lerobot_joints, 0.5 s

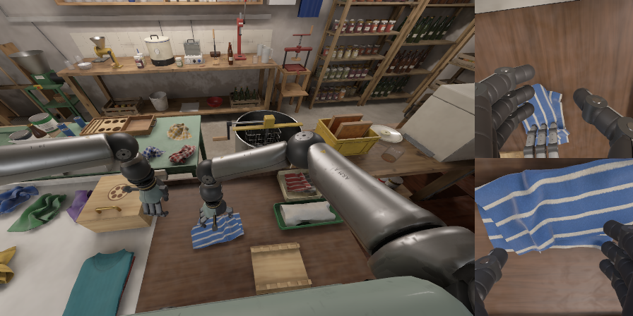R joints 79 2 -107 89 -72 -11 82, 431 49 89, 1 0 -100, -8 100 0, 99, tips 0 -59 145, 23 58 147, 0 58 147, -23 58 147. L joints 97 49 -113 113 -73 -2 -38, 466 258 186, -1 0 -100, 98 -18 -1, 40, tips 0 30 145, 23 -28 147, 0 -28 147, -23 -28 147. Torso joints 851. Base. Camera 136 -7 778, 68 -8 -73, -11 -99 0
{"right_j1.pos": 79.0, "right_j2.pos": 2.3, "right_j3.pos": -107.4, "right_j4.pos": 89.0, "right_j5.pos": -71.6, "right_j6.pos": -11.2, "right_j7.pos": 82.2, "right_grip.pos": 78, "right_thumb_x.pos": 0.0, "right_thumb_y.pos": -58.8, "right_thumb_z.pos": 145.1, "right_index_x.pos": 23.0, "right_index_y.pos": 57.6, "right_index_z.pos": 146.8, "right_middle_x.pos": 0.0, "right_middle_y.pos": 57.6, "right_middle_z.pos": 146.9, "right_ring_x.pos": -23.0, "right_ring_y.pos": 57.5, "right_ring_z.pos": 146.8, "left_j1.pos": 97.1, "left_j2.pos": 49.4, "left_j3.pos": -112.6, "left_j4.pos": 113.0, "left_j5.pos": -72.5, "left_j6.pos": -2.3, "left_j7.pos": -38.1, "left_grip.pos": 32, "left_thumb_x.pos": 0.0, "left_thumb_y.pos": 29.8, "left_thumb_z.pos": 145.2, "left_index_x.pos": 23.0, "left_index_y.pos": -27.9, "left_index_z.pos": 146.9, "left_middle_x.pos": 0.0, "left_middle_y.pos": -28.0, "left_middle_z.pos": 147.1, "left_ring_x.pos": -23.0, "left_ring_y.pos": -28.1, "left_ring_z.pos": 147.0, "t1.pos": 851.4, "forward.pos": 0.0, "left.pos": 0.0, "turn_left.pos": 0.0}

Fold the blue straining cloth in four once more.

{"right_j1.pos": 79.4, "right_j2.pos": 2.7, "right_j3.pos": -108.1, "right_j4.pos": 88.9, "right_j5.pos": -71.8, "right_j6.pos": -10.6, "right_j7.pos": 79.5, "right_grip.pos": 68, "right_thumb_x.pos": 0.0, "right_thumb_y.pos": -50.3, "right_thumb_z.pos": 145.1, "right_index_x.pos": 23.0, "right_index_y.pos": 49.5, "right_index_z.pos": 146.8, "right_middle_x.pos": 0.0, "right_middle_y.pos": 49.6, "right_middle_z.pos": 146.9, "right_ring_x.pos": -23.0, "right_ring_y.pos": 49.5, "right_ring_z.pos": 146.9, "left_j1.pos": 95.5, "left_j2.pos": 47.8, "left_j3.pos": -112.4, "left_j4.pos": 112.4, "left_j5.pos": -71.5, "left_j6.pos": -3.7, "left_j7.pos": -35.6, "left_grip.pos": 25, "left_thumb_x.pos": 0.0, "left_thumb_y.pos": 22.7, "left_thumb_z.pos": 143.2, "left_index_x.pos": 23.0, "left_index_y.pos": -23.8, "left_index_z.pos": 145.9, "left_middle_x.pos": 0.0, "left_middle_y.pos": -22.8, "left_middle_z.pos": 146.1, "left_ring_x.pos": -23.0, "left_ring_y.pos": -23.9, "left_ring_z.pos": 146.0, "t1.pos": 851.4, "forward.pos": 0.2, "left.pos": -0.1, "turn_left.pos": 0.0}
